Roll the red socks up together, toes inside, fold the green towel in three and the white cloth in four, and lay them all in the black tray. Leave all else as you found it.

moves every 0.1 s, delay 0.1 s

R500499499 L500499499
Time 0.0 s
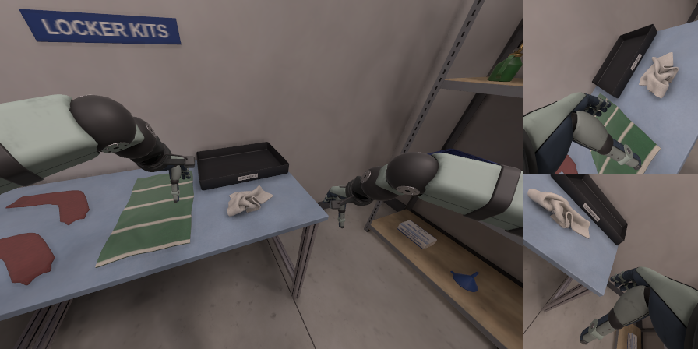C534 R559598343500600500491500600081t513490603i518589604m503590605r489590602e607540270 L452573343500600500509500400081t513510603i518411604m503411605r489410602e420523259 E494533

R500498499 L500498499
R500493499e499494501 L499494499e500494501
R499487499e499487501 L499487498e500488501
R499481499e499481501 L499481498e500482501
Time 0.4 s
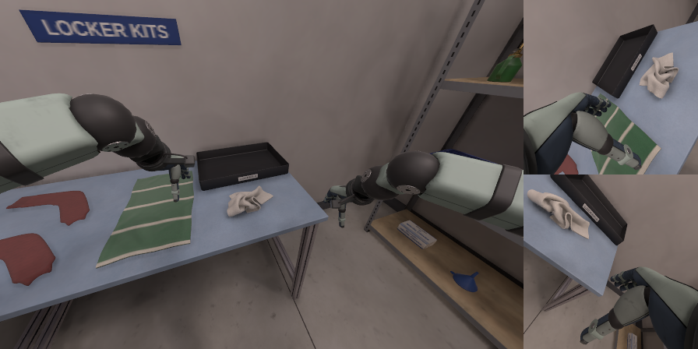C534 R559597343500600500491500600081t513490603i518589604m503590605r489590602e607539270 L452573343500600500509500400081t513510603i518411604m503411605r489410602e420523259 E494533

R499477498e499479501 L500476499e501480501
R500472499e498477500 L500473499e503477501
R500476499e499478501 L500476499e502479501
R500477499e499478501 L499477499e501479501
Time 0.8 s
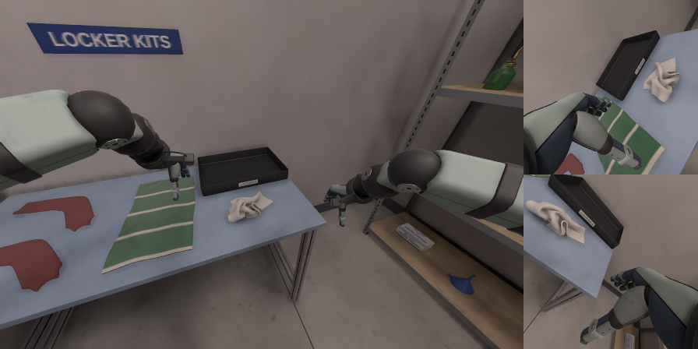C534 R560596343500600500491500600081t513490603i518589604m503590605r489590602e606539269 L452571343500600500509500400081t513510603i518411604m503411605r489410602e421522259 E494533

R499478499e499478501 L499478499e501479501
R499479499e499479501 L499479499e500480501
R500479498e499480501 L500480498e500480502
R500478499e500480501 L500479498e500480502
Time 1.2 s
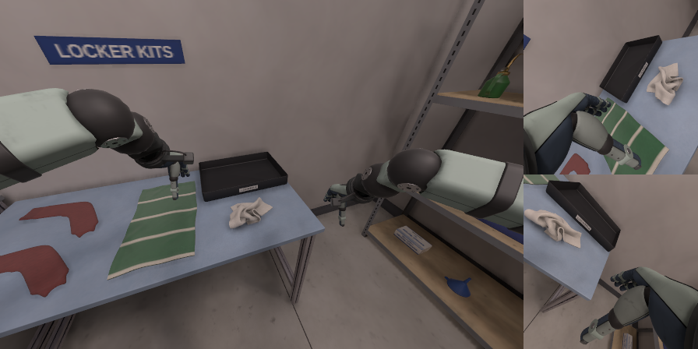C534 R560596343500600500491500600081t513490603i518589604m503590605r489590602e607539269 L452571343500600500509500400081t513510603i518411604m503411605r489410602e421522259 E494533

R499478499e499479502 L500478499e501479501
R499479499e499479502 L499478499e501479501
R500480499e499479501 L499480499e500480502
R500479499e499479501 L499479499e500480502
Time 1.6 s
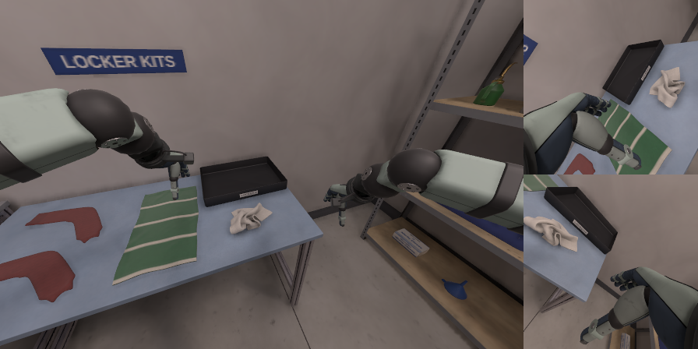C534 R560596343500600500491500600081t513490603i518589604m503590605r489590602e606539269 L452571343500600500509500400081t513510603i518411604m503411605r489410602e421522259 E494533

R499478498e499479501 L500480498e500480502
R499478498e499479502 L500479498e501479501
R500479499e500480502 L499479499e500479502
R500483499e500481503 L499482499e499480503
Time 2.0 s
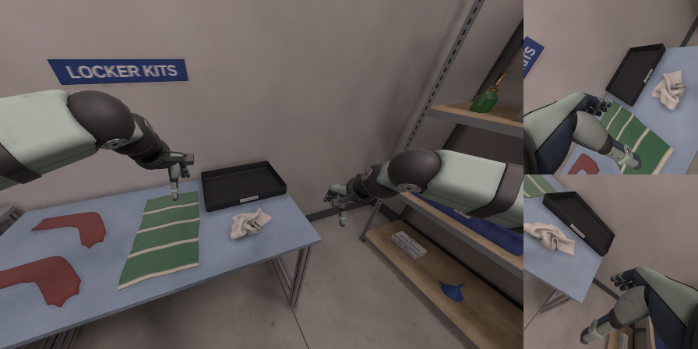C534 R560596343500600500491500600081t513490603i518589604m503590605r489590602e607539270 L452571343500600500509500400081t513510603i518411604m503411605r489410602e421523259 E494533

R500488499e500485503 L500488499e498485503
hold
R499498499
hold
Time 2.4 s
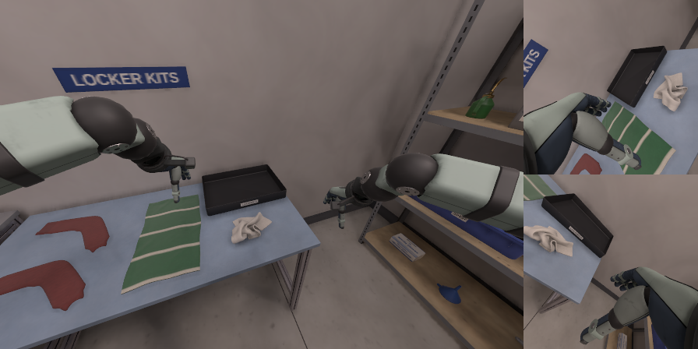C534 R560598343500600499491501600081t513490603i518589604m503590605r489590602e607540270 L452573343500600500509500400081t513510603i518411604m503411605r489410602e420523260 E494533

L499498498
hold
hold
B501503500
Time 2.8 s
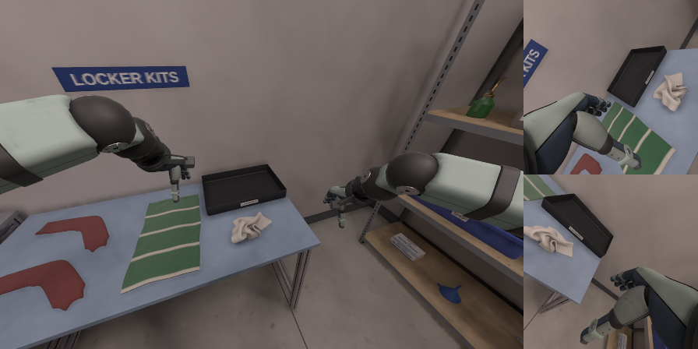C534 R559598343500600500491500600081t513490603i518589604m503590605r489590602e607540270 L452573343499600500509500400081t513510603i518411604m503411605r489410602e420523259 E494533

B503508500
B505514500
B507521501
B509528501
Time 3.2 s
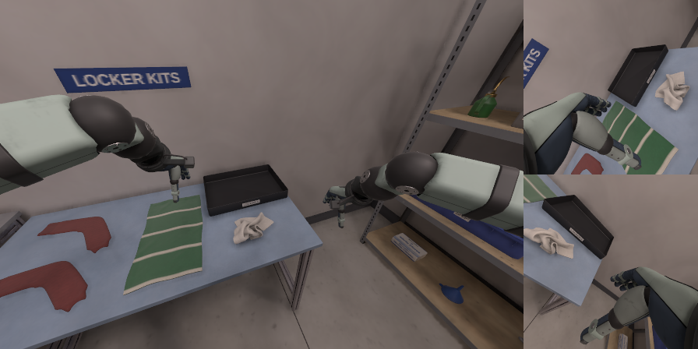C534 R559598343500600500491500600081t513490603i518589604m503590605r489590602e605540270 L451573343499600500509500400081t513510603i518411604m503411605r489410602e419523259 E494533

B511534501
B513538501
B514543502
B516549502
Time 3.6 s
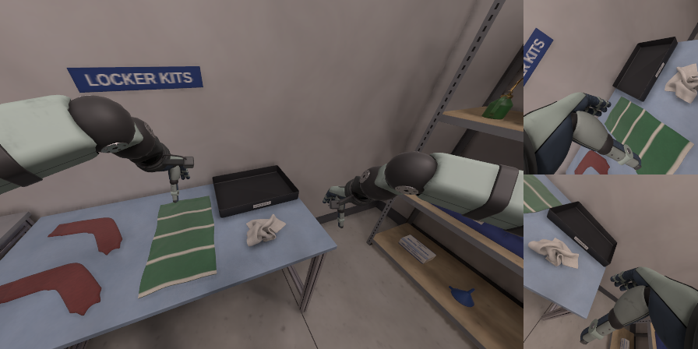C534 R559598343500600500491500600081t513490603i518589604m503590605r489590602e606540270 L451573343499600500509500400081t513510603i518411604m503411605r489410602e419523259 E494533

B518554502
B519558502
B520560502
B521564502
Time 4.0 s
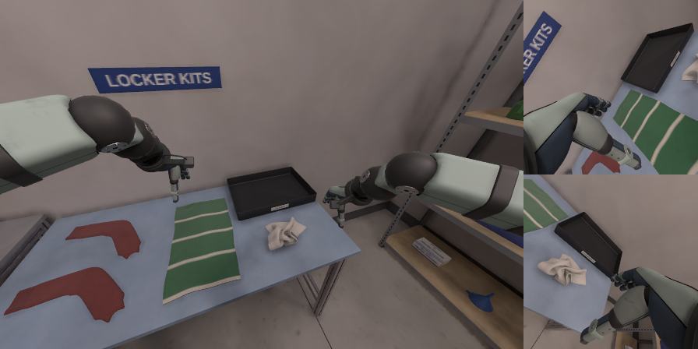C534 R559598343500600500491500600081t513490603i518589604m503590605r489590602e607540270 L451573343500600500509500400081t513510603i518411604m503411605r489410602e420523259 E494533

B523568502
B523569502
B523570503
B523571503
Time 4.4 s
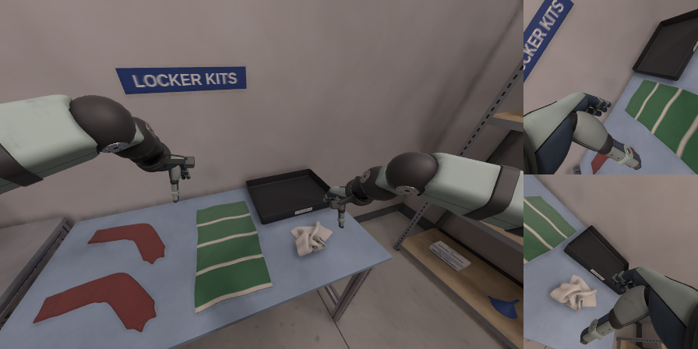C534 R559598343500600500491500600081t513490603i518589604m503590605r489590602e607540270 L451573343499600500509500400081t513510603i518411604m503411605r489410602e420523259 E494533

R500499498 B524571502
B523570502
B523570502
B522568502
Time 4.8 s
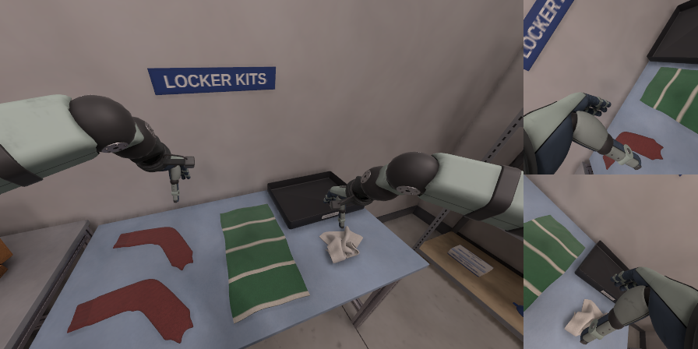C534 R560598343500600500491500600081t513490603i518589604m503590605r489590602e607540270 L452573342500600500509500400081t513510603i518411604m503411605r489410602e420523259 E494533

B522566502
B522564503
B521561502
B519557502
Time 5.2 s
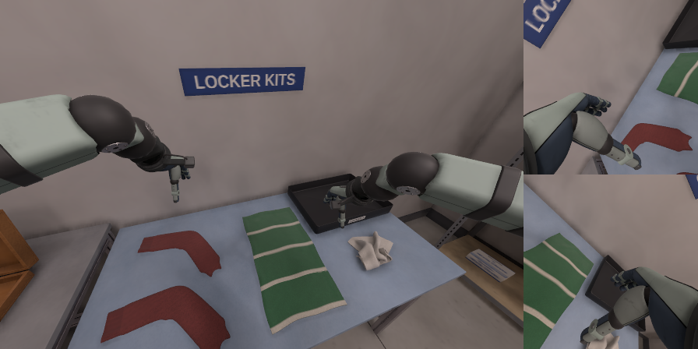C534 R560598343500600500491500600081t513490603i518589604m503590605r489590602e607540270 L452573342500600500509500400081t513510603i518411604m503411605r489410602e420523259 E494533

B517553502
B516548502
B514543501
B512538501
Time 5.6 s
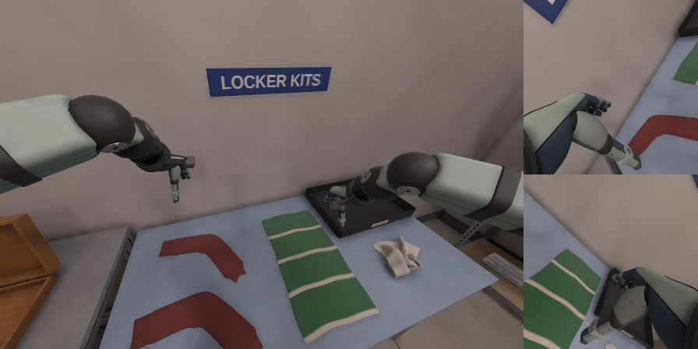C534 R560598343500600500491500600081t513490603i518589604m503590605r489590602e608540270 L452573342500600500509500400081t513510603i518411604m503411605r489410602e421523259 E494533

B511532501
B509526501
B507520501
B504514500
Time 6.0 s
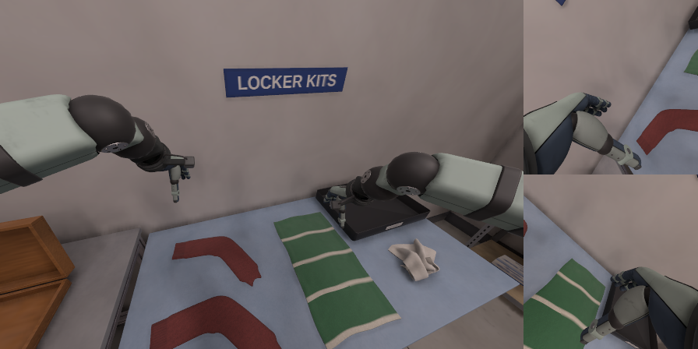C534 R560598343500600500491500600081t513490603i518589604m503590605r489590602e608540269 L452573342500600500509500400081t513510603i518411604m503411605r489410602e421523259 E494533

B502507500
hold
hold
hold
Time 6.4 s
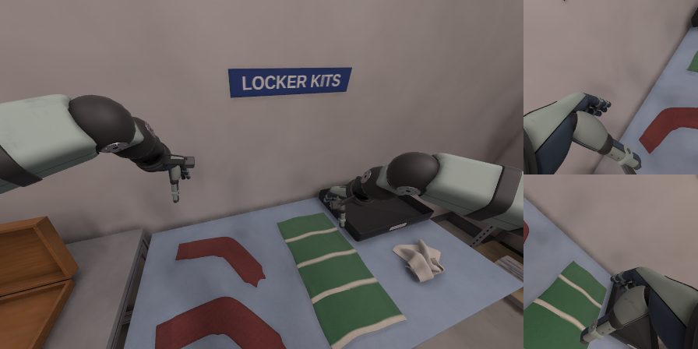C534 R560598343500600500491500600081t513490603i518589604m503590605r489590602e607540270 L452573342500600500509500400081t513510603i518411604m503411605r489410602e420523259 E494533

L500500500
hold
hold
hold
